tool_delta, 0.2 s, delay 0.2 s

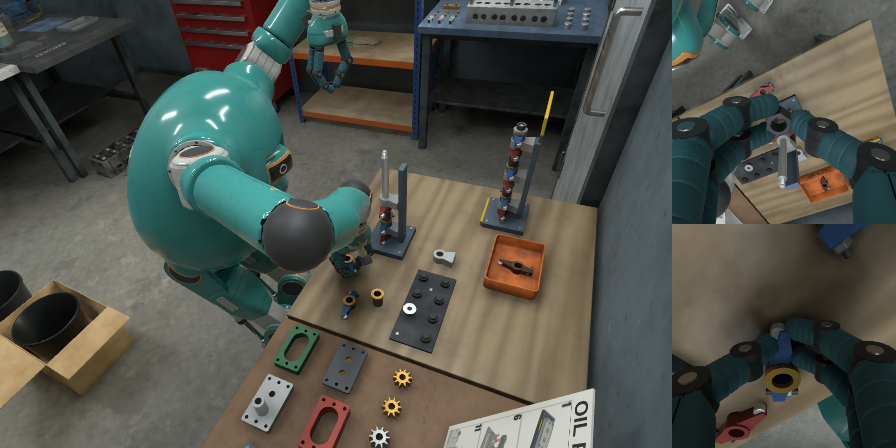R -38 762 672, -9 99 10, -90 -3 -43, 5, tips 0 -12 145, 12 9 146, -12 11 147. L -49 410 910, -2 100 0, 82 1 57, 7, tips 0 12 145, 12 -12 145, -12 -13 147. Base. Camera 780, -7 68 73, 100 10 0

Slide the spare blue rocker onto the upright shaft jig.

R496501465501500503495t500526486i500481491m500477489 L500500500500500500493t500494498i500504499m500506498 B500500500
